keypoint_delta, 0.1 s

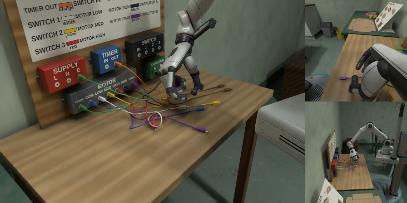R 110 401 750, 32 85 -41, -80 2 -60, 10, tips 24 44 155, 25 89 157, 9 62 105, -14 57 94, -30 56 85. Base. Camera 497, -2 48 88, 100 4 0

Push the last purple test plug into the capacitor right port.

R498521480503503514515502514t500500500i500499500m500500500r500500499l500500500 B500500500
